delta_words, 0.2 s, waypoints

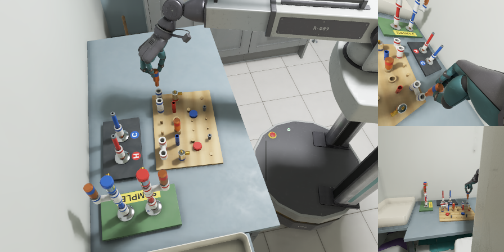R -135 801 762, 1 100 0, -80 1 -60, 16, tips 15 31 122, 23 62 123, 6 61 122, -8 28 65, -17 31 56. Base. Camera 1803, -1 84 55, 100 2 0

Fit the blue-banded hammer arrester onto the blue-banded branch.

R down 11 away 1 tipnear 1 close 15t503523491i498488497m500490495r500500498l501499501
